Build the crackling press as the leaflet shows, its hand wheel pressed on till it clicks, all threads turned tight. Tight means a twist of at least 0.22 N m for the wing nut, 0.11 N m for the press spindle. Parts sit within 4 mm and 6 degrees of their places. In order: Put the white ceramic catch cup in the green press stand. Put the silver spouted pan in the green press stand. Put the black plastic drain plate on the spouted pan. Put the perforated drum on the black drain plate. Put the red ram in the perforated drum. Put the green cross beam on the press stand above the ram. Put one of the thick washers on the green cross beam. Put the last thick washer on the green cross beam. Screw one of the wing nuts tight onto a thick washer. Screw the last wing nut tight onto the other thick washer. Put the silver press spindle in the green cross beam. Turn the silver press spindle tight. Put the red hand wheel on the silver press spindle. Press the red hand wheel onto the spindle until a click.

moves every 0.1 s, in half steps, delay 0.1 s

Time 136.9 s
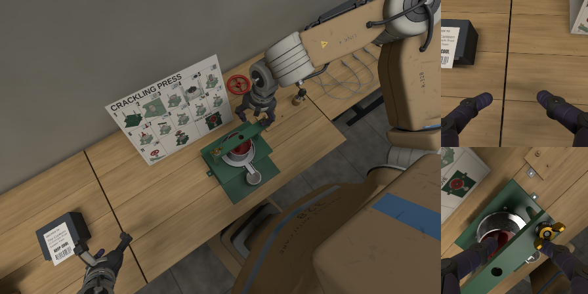C571 R527652328501600500597499476045t500472646i500534647e579564335 L425664234468587539577500564052t500535646i500466647e438590156

R537500541500496500500
R549500523i500497500
R548502500
R540500480i500504501
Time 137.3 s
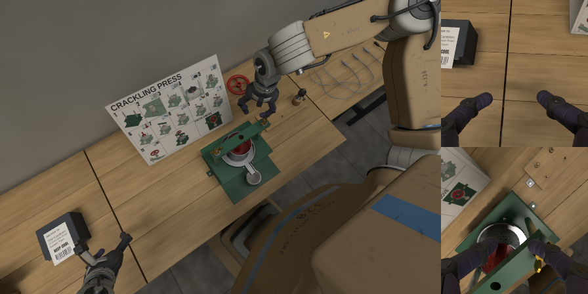C571 R533652335500600500597500477034t500472646i500523645e586564338 L425664235468587538577500563052t500535646i500466647e438590157

R524498470i500505501
R511496474i500505501
R503498482i500505501
R500498487500500500500i500505501
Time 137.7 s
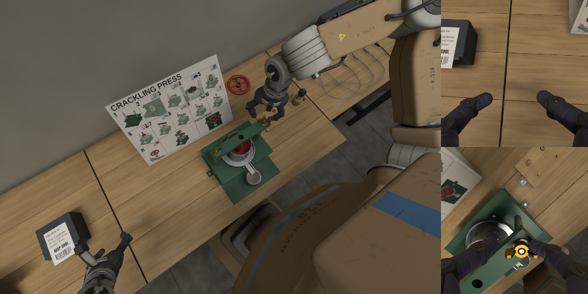C571 R536652330500600500597500478037t500472646i500526646e587563338 L425664234468587539577500564052t500535646i500466647e438590156

hold
Ri500504501
hold
hold
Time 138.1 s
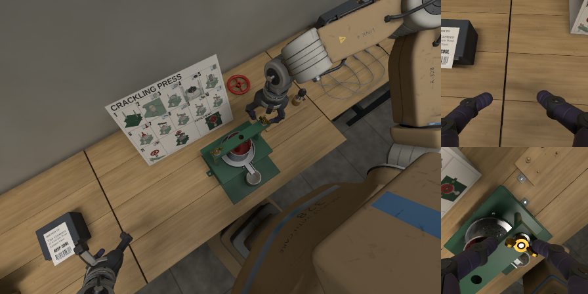C571 R536652329500600500597500478041t500472646i500530647e587563338 L425664234468587539577500564052t500535646i500466647e438590156

R506498498t500505500i500495500
R508498498i500494500
R508498498t500505500i500494499
R508498498t500505500i500493499
R508498498t500505500i500494499
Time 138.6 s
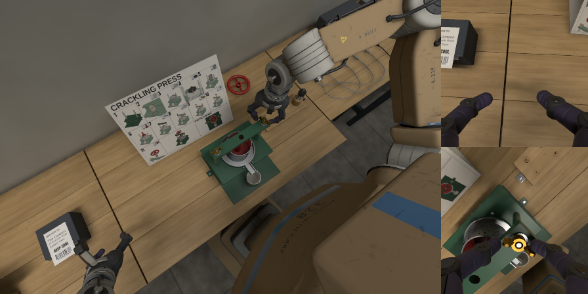C571 R537652329500600500597500478032t500477646i500526647e588563339 L425664234468587539577500564052t500535646i500466647e438590156

R508498498t500501500i500494500
R510498497i500494500
R510498499500504500500i500494500
R508498500500524500500t500501499i500494499
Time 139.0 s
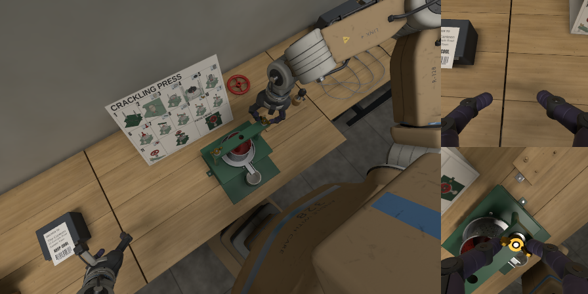C571 R538652329500600500597500477026t500477647i500520647e589563339 L425664234468587539577500564052t500535646i500466647e438590156

R506498500500546500500i500494499
R504498499500558500500i500494499
R504498499500560500500t500501500e498502501
R502498499501560502500i500495500
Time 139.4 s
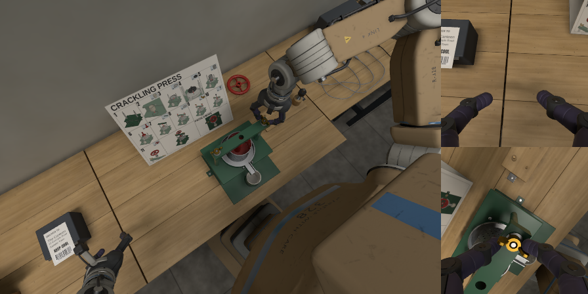C571 R539652329500600500586500449023t500476646i500516647e589564339 L425664234468587539577500564052t500535646i500466647e438590156

R502498499501558502500i500495500
R502498501500560500500i500494500
R502498501500560500500i500493499
R502498501500560500500t500502499i500496498
